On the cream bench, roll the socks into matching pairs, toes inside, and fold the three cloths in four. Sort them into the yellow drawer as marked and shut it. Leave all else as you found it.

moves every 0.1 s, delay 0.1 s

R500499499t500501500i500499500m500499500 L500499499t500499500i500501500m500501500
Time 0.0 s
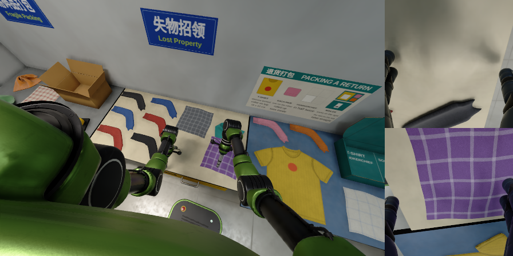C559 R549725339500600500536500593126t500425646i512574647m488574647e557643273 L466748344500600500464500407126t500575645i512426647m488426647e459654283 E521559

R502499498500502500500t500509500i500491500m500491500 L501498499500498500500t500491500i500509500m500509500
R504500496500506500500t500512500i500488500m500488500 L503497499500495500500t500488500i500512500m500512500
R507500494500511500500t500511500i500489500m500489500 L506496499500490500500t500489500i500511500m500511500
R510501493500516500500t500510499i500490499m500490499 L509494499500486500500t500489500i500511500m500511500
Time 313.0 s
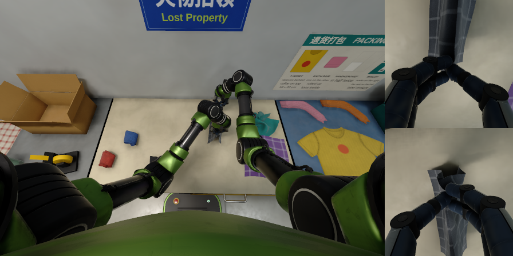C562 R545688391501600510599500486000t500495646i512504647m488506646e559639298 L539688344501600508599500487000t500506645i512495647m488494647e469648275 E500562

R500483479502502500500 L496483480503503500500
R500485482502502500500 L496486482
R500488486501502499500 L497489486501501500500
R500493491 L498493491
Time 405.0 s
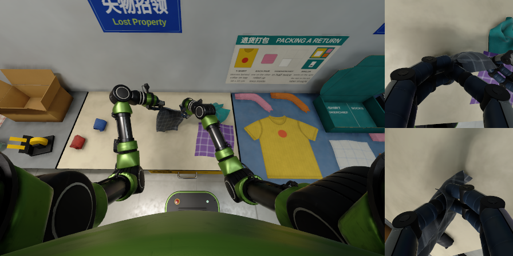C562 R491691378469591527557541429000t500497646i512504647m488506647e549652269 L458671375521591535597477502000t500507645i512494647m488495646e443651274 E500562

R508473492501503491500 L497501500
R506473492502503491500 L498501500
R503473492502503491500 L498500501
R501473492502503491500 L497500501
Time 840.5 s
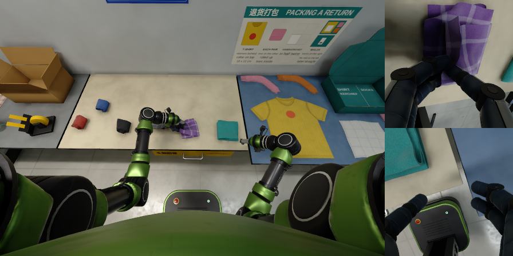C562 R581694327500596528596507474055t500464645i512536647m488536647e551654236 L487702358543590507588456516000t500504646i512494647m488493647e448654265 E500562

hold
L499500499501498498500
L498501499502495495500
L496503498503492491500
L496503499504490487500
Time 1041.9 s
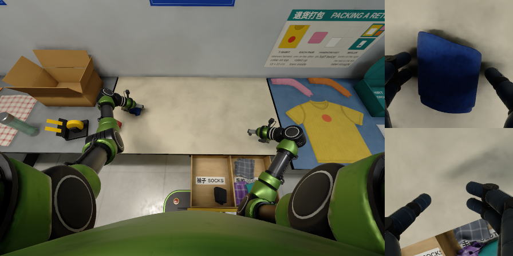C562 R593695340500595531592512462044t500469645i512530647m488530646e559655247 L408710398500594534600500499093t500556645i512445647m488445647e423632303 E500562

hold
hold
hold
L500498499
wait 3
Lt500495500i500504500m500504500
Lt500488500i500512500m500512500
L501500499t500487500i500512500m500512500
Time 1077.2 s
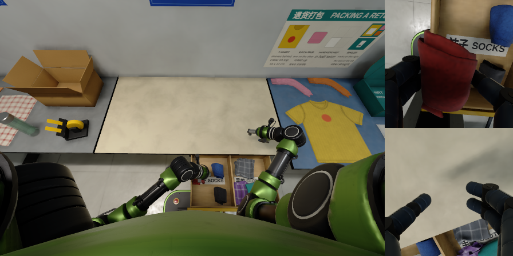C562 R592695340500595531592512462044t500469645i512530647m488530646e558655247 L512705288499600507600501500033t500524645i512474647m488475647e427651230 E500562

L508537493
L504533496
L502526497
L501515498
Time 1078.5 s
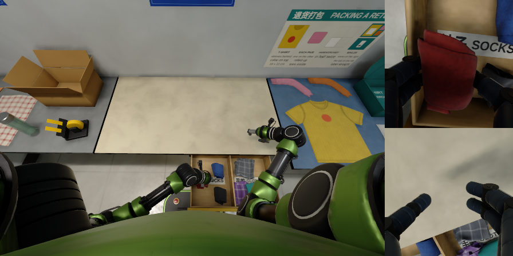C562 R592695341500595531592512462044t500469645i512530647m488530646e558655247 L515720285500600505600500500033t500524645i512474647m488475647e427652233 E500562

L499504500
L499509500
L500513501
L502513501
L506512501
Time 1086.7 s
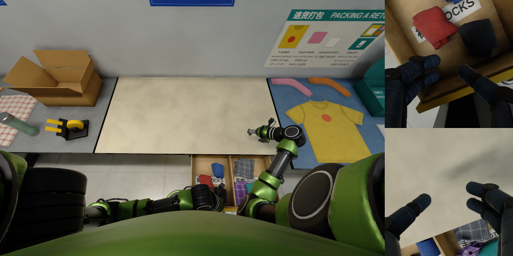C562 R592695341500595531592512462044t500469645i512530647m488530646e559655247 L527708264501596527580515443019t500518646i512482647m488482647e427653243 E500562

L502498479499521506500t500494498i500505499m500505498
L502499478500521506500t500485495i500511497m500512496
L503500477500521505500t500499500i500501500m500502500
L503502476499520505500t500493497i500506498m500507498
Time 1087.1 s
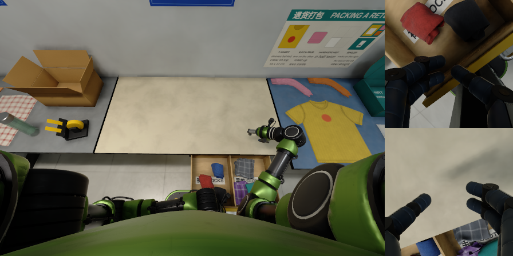C562 R592695341500595531592512462044t500469645i512530647m488530646e558655247 L528708257501596526562520424001t500508642i512490645m488490644e430654245 E500562

L502504475499520506500t500509503i500495502m500494502
L502506474499520506500m500495502
L503506474499521506500t500507503
L503507474499521506500
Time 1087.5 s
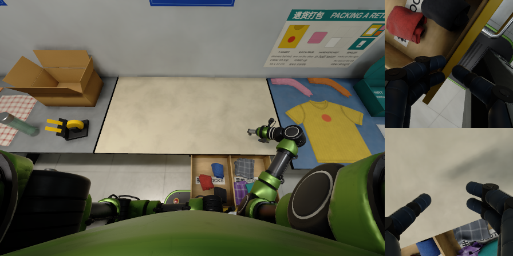C562 R592695341500595531592512462044t500469645i512530647m488530646e558655247 L528709248501597525539523411010t500514644i512487646m488487646e434654247 E500562

L503507474499521506500t500501501
L502509475499521506500
L502510477499520505500
L501515481499516504500
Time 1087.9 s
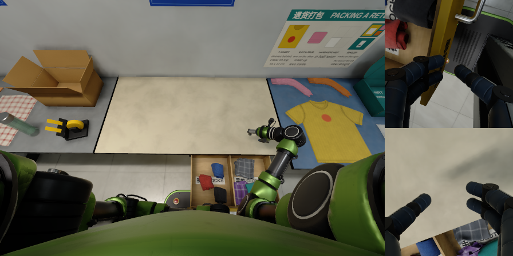C562 R592695341500595531592512462044t500469645i512530647m488530646e558655247 L530712239500597525513525404013t500516646i512486646m488486647e440655248 E500562

L501520484499511503500
L500526490500506502500
L500530495
L500532498
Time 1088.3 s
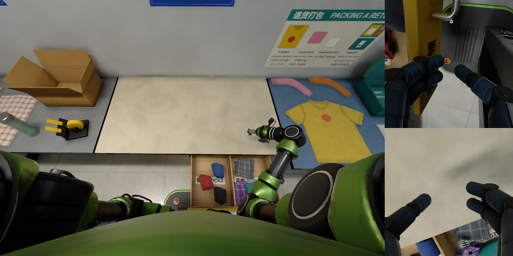C562 R592695341500595531592512462044t500469645i512530647m488530646e558655247 L530720234500597525500525403013t500516646i512486646m488486647e444655248 E500562

L499532499
L499527499
L499521500
L499512500
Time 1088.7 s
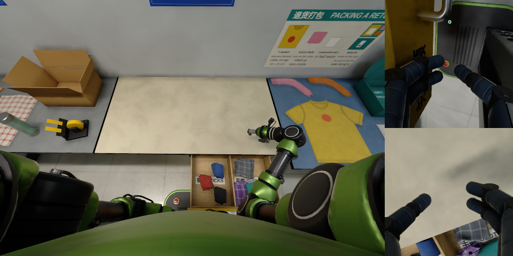C562 R592695341500595531592512462044t500469645i512530647m488530646e558655247 L530730234500597525500525403013t500516646i512486646m488486647e446655247 E500562

hold
hold
hold
L500500501
L500500502
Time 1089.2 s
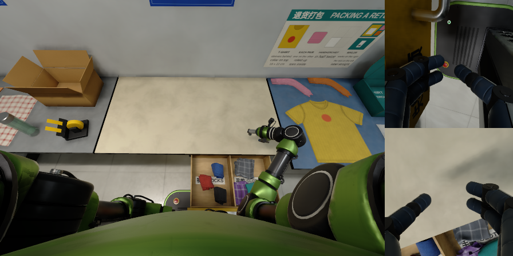C562 R592695341500595531592512462044t500469645i512530647m488530646e558655247 L530733234500597524500524403013t500516646i512486646m488486647e446655247 E500562

L500500505
L499499506
L499499508
L499499509
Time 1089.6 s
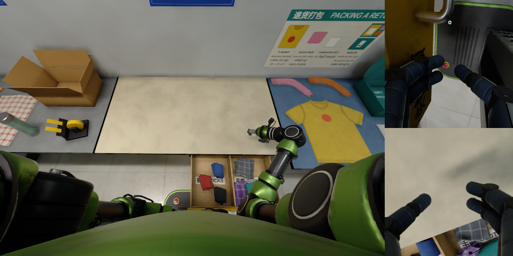C562 R592695341500595531592512462044t500469645i512530647m488530646e558655247 L530733236500597524500524403013t500516646i512486646m488486647e446655247 E500562

L499500511
L499500513
L499500516
L499500517i500498501
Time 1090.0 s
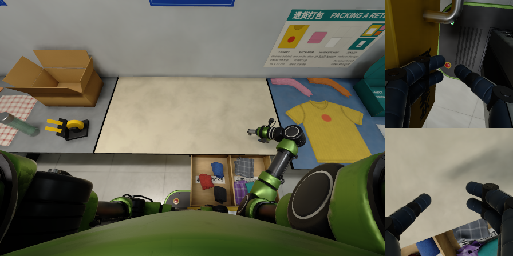C562 R592695341500595531592512462044t500469645i512530647m488530646e558655248 L530732240500597525500525403012t500516646i512487646m488486647e446655248 E500562

L499501519501500500500
L499501520502500500500i500497501
L499501521504500500500
L499501520505500500500
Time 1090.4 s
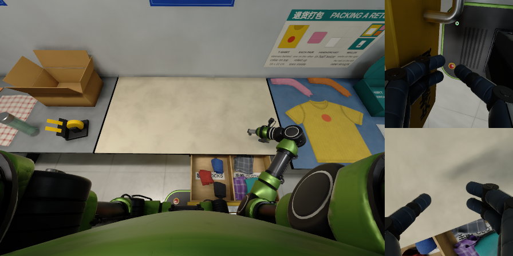C562 R592695341500595531592512462044t500469645i512530647m488530646e558655248 L530732246500597526499526403012t500516646i512487646m488486647e446655247 E500562

L499501521505500500500i500497501m500498500
L499501520505500500500
L499501521505500500500i500496501
L499501521505499500500
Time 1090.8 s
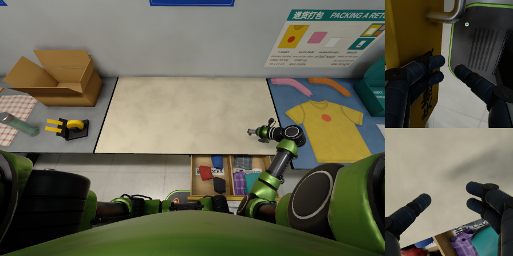C562 R592695341500595531592512462044t500469645i512530647m488530646e558655248 L530733253500595531499531405012t500516646i512486647m488487646e446655247 E500562

L499501521506499500500
L500500520506500500500m500497501
L500500520506500500500
L500500520505500499500
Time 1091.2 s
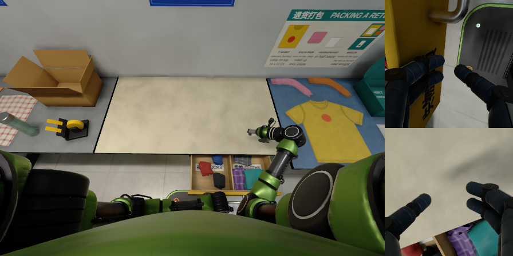C562 R592695341500595531592512462044t500469645i512530647m488530646e558655248 L530733260500593537500537407012t500516646i512486647m488486646e447655247 E500562

L499501521505500499500i500496500
L499501521505500500500
L499501520506500500500
L500500520506500500500
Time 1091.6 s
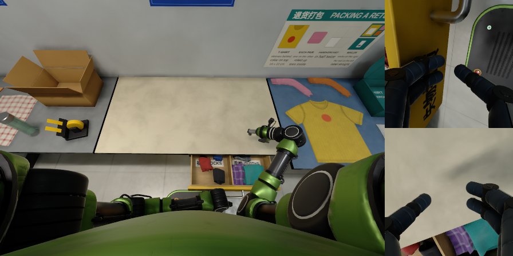C562 R592695341500595531592512462044t500469645i512530647m488530646e558655248 L530734267500590543499543410012t500516646i512486646m488486647e447655247 E500562

L500500520506500500500m500497501
L500500520505500500500
L500501520506500500500i500495502
L499501521506500499500
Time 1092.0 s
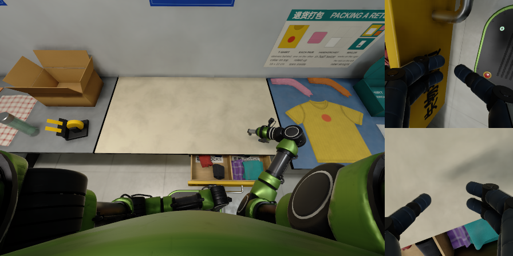C562 R592695341500595531592512462044t500469645i512530647m488530646e558655247 L530734274500587549499549413012t500516646i512486646m488486647e448655247 E500562

L499500521506500499500
L499500520505499500500m500497500
L499500520505499500500
L500501520506500500500
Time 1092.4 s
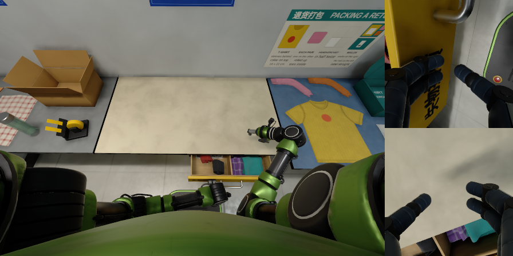C562 R592695341500595531592512462044t500469645i512530647m488530646e558655247 L530734281500584554499554416013t500516646i512485647m488485647e449655248 E500562

L500501520506500500500
L500501520506500500500
L500500520505500500500
L500500520505500500500m500498501
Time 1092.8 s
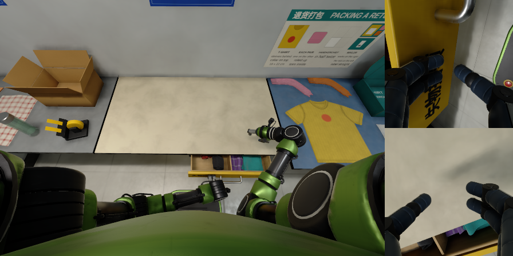C562 R592695341500595531592512462044t500469645i512530647m488530646e558655247 L530735288500580560499560420013t500516646i512485647m488485646e450655248 E500562

L500500520504500499500
L499500520504500499500
L499499520
L499499519
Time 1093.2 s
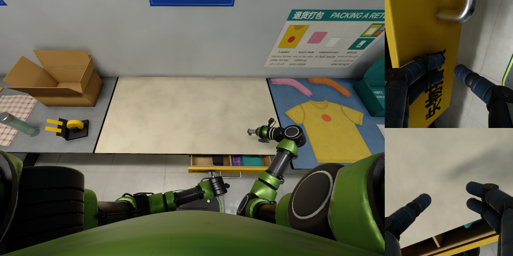C562 R592695341500595531592512462044t500469645i512530647m488530646e558655247 L530735295500577564500564423013t500516646i512485647m488485647e451655249 E500562

L499499517i500497500m500499500
L500500515
L500500513
L500500511i500497501
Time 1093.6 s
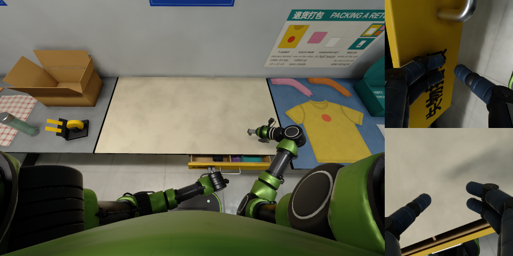C562 R592695341500595531592512462044t500469645i512530647m488530646e558655247 L530735301500576564499564424013t500516646i512485646m488485647e453655249 E500562

L500499509
L500499507m500499501
hold
L499500503i500497501
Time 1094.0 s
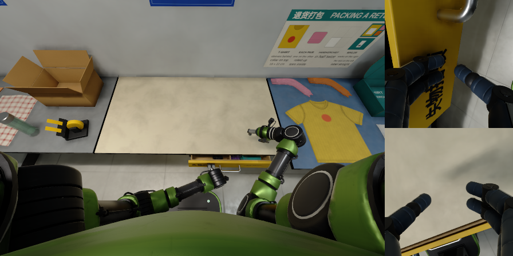C562 R592695341500595531592512462044t500469645i512530647m488530646e558655247 L530735304500576565500565424013t500516646i512486646m488485646e454655250 E500562

hold
Lm500499500
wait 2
L500500502
L500500504
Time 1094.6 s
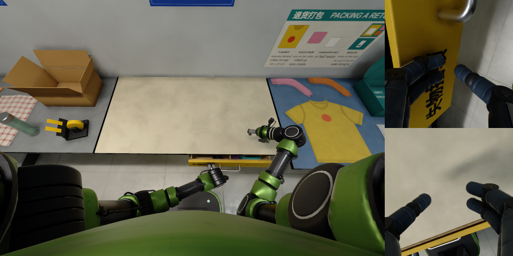C562 R592695341500595531592512462044t500469645i512530647m488530646e558655247 L530735305501576565500565424013t500516646i512485647m488485647e454655250 E500562

L500500506
L499500506
L499500506
L499500506i500498501
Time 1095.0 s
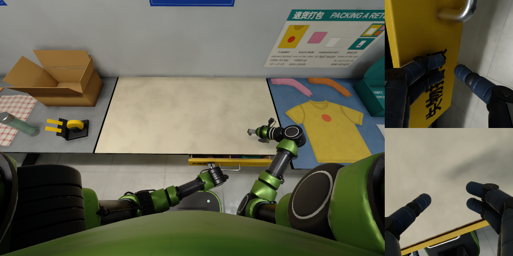C562 R592695341500595531592512462044t500469645i512530647m488530646e558655247 L530735306501576565500565424013t500516646i512485647m488485647e455655250 E500562

L500499506
L500499506
L500499506m500499500
L500500507
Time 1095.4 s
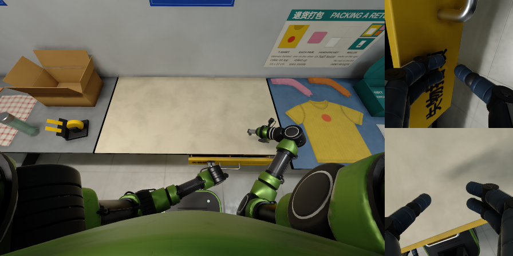C562 R592695341500595531592512462044t500469645i512530647m488530646e558655247 L530735308500576565500565424013t500516646i512486647m488486647e455655251 E500562

L500500507m500499500
L499500506
L499500506i500497500
L499500506
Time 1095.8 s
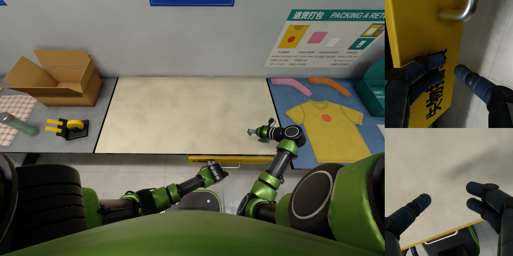C562 R592695341500595531592512462044t500469645i512530647m488530646e558655247 L530735310501576565500565424013t500516646i512486647m488486646e456655251 E500562

L499500506
L499500506
L499500506
L499500506m500498500
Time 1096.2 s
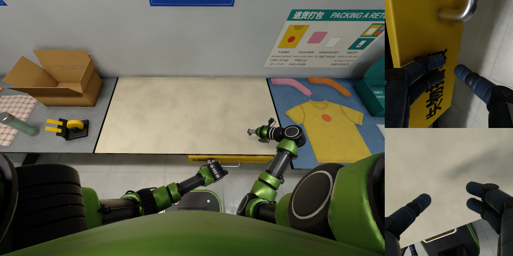C562 R592695341500595531592512462044t500469645i512530647m488530646e558655247 L530735312501576565500565424012t500516646i512486646m488486646e457655252 E500562

L499500506
L500499506
L500499506i500497501
L500499506m500498501
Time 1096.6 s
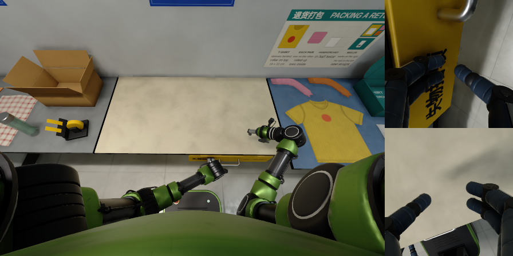C562 R592695341500595531592512462044t500469645i512530647m488530646e558655247 L530735314501576565500565424013t500516646i512486646m488486646e457655253 E500562

L499499506
L499499506
L499500506
L500500506
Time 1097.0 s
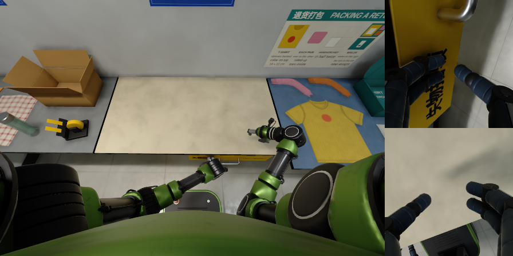C562 R592695341500595531592512462044t500469645i512530647m488530646e558655247 L530735315501576565500565424013t500516646i512486646m488486646e458655253 E500562

L500500506
L500500507i500495502m500497501
L499500507
Lm500495502
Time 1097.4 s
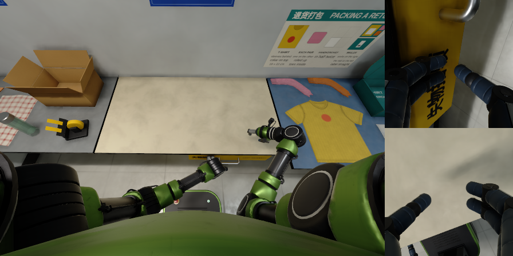C562 R592695341500595531592512462044t500469645i512530647m488530646e558655248 L530735317501576565500565424010t500516646i512488646m488488646e459655254 E500562

L500501500i500492503m500494502
Li500491503m500492502
Li500491502
Li500492502m500494502
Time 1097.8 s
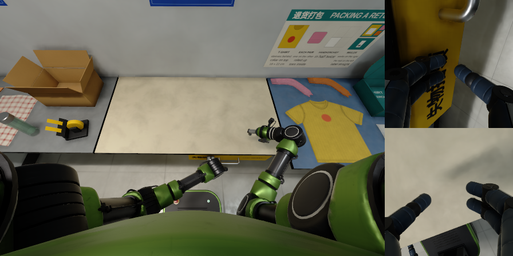C562 R592695341500595531592512462044t500469645i512530647m488530646e558655248 L530735316501576565500565424012t500516646i512487647m488487647e458655253 E500562

Li500492501m500494501
hold
Rt500492500i500508500m500508500 L499499501t500507500i500485501m500487501
R499499499t500484500i500517500m500516500 L499499499t500515500i500475500m500476500
R499498499t500477500i500524500m500524500 L500498496t500523500i500465498m500466499
Rt500474500i500527500m500527500 L500496493t500526500i500457496m500458497
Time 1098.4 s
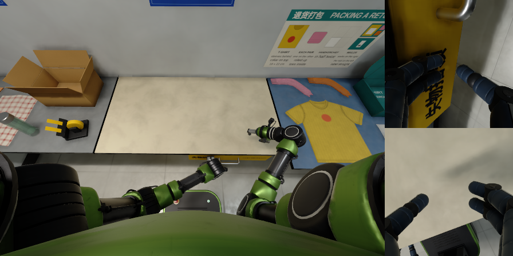C562 R592695341500595531592512462057t500462646i512536647m488536647e558655248 L530735315500576565499565424022t500521646i512482647m488482647e458655253 E500562

R499497499t500472500i500526500m500528500 L501494492t500528500i500446491m500448492
Rt500480500i500519500m500519500 L501493492t500528499i500443487m500444487
R499498499t500488499i500513499m500513499 L502493492t500528499i500438481m500439481
Rt500495499i500507499 L502492493t500520500i500443479m500444480
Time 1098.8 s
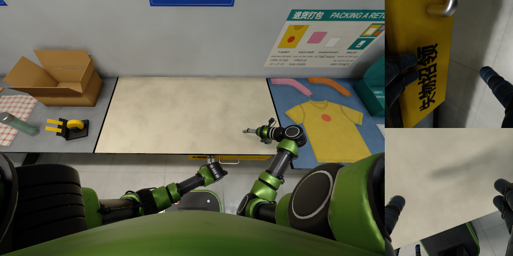C562 R592694341500595531592512462120t500430646i512567647m488568647e558655248 L530735311500576564499564424087t500554646i512449644m488449645e456655252 E500562

R499498500m500503500 L503493495t500513500i500451479m500453480
Rt500498500 L503491498500499499500i500461480m500463481
R499498501 L503489497i500467481m500468481
L503487496i500471481m500472482
